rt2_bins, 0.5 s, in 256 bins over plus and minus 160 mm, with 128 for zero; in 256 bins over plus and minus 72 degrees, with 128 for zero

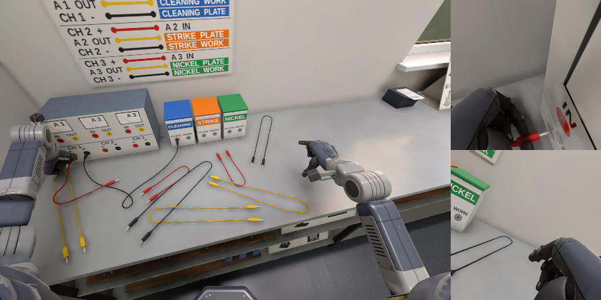R 535 -276 108, 47 15 -87, 88 0 48, 72, tips 15 -12 123, 16 105 124, 6 44 74, -10 40 66, -21 39 60. L 576 610 37, 50 -19 -85, 26 -90 36, 0, tips 18 -35 106, 19 -56 108, 6 -44 66, -10 -42 59, -22 -41 53. Base. Head 0 46. Camera 114 1 583, 70 0 -72, 0 -100 0

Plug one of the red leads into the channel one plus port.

0 128 128 128 128 128 128 66 128 128 128 128 128 128 128 128 128 128 128 128 128 128 128 130 128 128 128 128 128 255 128 128 128 128 128 128 128 128 128 128 128 128 128 128 128 128 128 128 128 128
